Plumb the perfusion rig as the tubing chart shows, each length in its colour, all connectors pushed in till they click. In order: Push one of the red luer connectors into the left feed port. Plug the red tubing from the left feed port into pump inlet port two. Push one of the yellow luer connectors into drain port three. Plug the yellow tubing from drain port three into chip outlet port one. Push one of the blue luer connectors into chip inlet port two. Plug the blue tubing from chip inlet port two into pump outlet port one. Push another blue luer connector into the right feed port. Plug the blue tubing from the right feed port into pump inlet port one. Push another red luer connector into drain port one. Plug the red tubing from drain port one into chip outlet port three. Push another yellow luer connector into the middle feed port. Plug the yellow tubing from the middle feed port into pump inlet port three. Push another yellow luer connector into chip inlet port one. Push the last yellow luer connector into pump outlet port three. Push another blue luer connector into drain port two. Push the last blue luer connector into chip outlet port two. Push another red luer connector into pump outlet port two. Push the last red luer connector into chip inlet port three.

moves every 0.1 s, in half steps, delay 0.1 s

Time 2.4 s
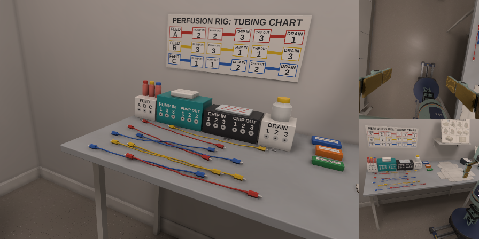C519 R520505249500600500546500589176e609344242

hold
B503500500
B512500500
B524500500
B536500500
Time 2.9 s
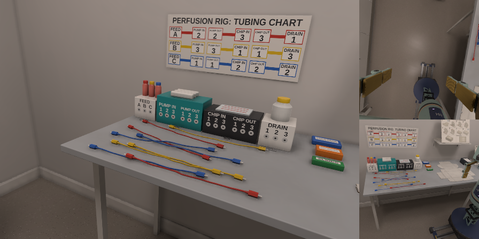C519 R517505250499600500546500589176e608344242

B546500500
B554500499
B560501499
B564501499
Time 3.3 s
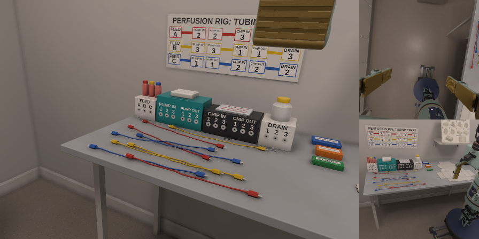C519 R500505260499600500546500589176e592344250

B565500500
B563500500
B559500500
B553500500
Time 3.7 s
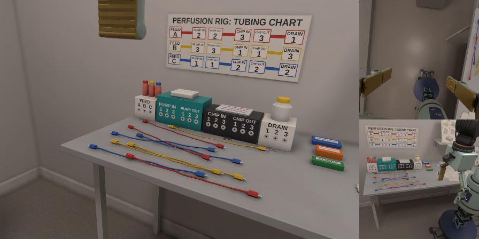C519 R479505271500600500546500589176e568344262

B545501499
B534501499
B522500500
B511500500
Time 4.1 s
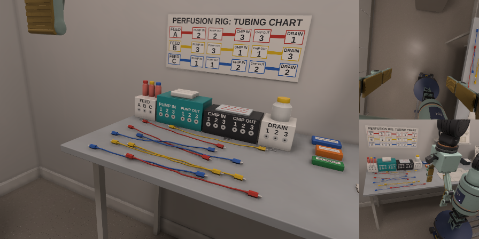C519 R460505280501600500546500589176e551344271

hold
hold
hold
hold
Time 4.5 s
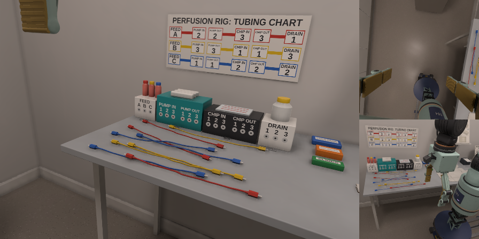C519 R459505280500600500546500589176e548344272

hold
R502506522500500500460
R502516546500500500460
R504526581500500500460
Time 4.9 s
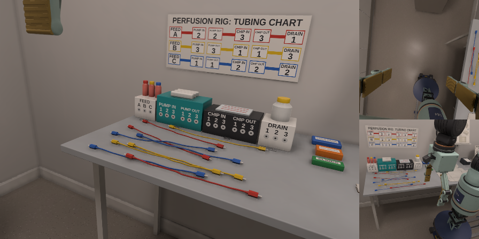C519 R459506283500600500546500589176e549344273

R505534603
R507538621502502500460
R506542629504502499460
R506542631506502499460
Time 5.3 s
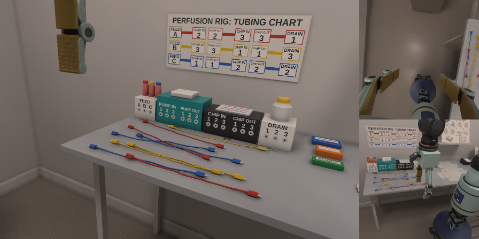C519 R460512301500600498546502589137e543346282

R508542630508504501460
R506542629508504501460
R506542629508504499460
R507542633508504499460
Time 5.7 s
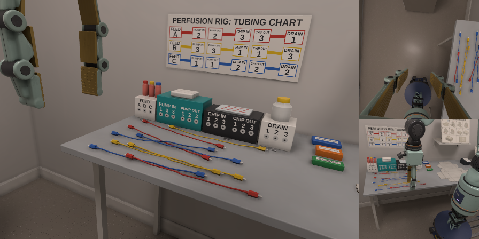C519 R461522331500600499548501588073e536351296

R506542631508504499461
R506542631510504500500
R504542631
R506540631508502501500
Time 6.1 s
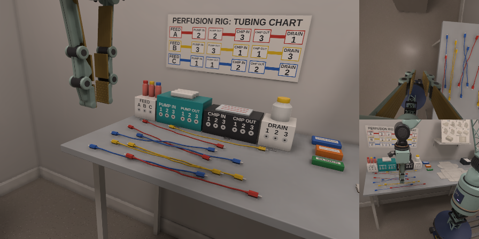C519 R463531358501600501551499586026e530358312

R506542631508504499500
R506542631508504499500
R506542631508504499500
R507542633508502501500
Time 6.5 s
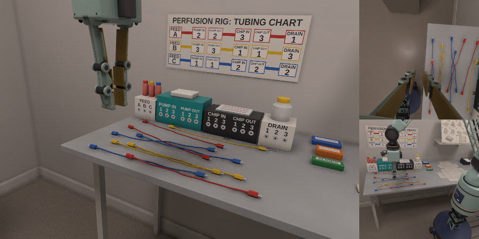C519 R464538381502600502552497585026e525368329

R504542631510504500500
R506542631
R506542631508504499500
R506542631508504499500
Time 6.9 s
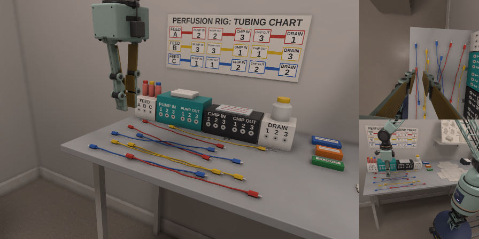C519 R465547408503600504554495584026e523379346

R504542631
R504542631508502501500
R505544633508502501500
R504542629508504501500
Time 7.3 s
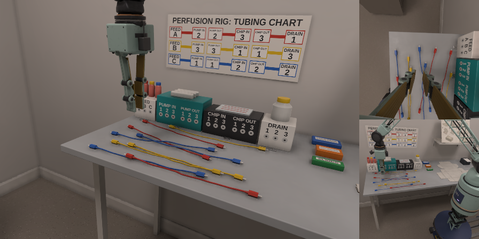C519 R467556438504600505556494583026e521393363

R506542629
R506542629508502501500
R505540623
R502534605
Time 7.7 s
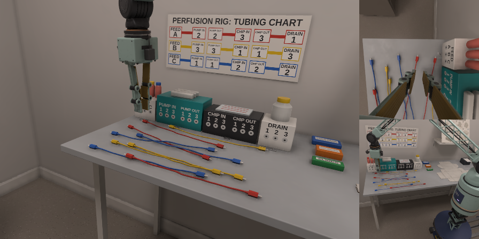C519 R468565464505600506557492581026e521411379

R501528587
R501520565
R502514544
R498506523
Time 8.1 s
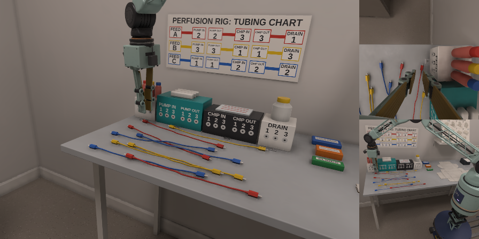C519 R469570479505600506558492581026e521426389

hold
hold
hold
R505518503502500500493
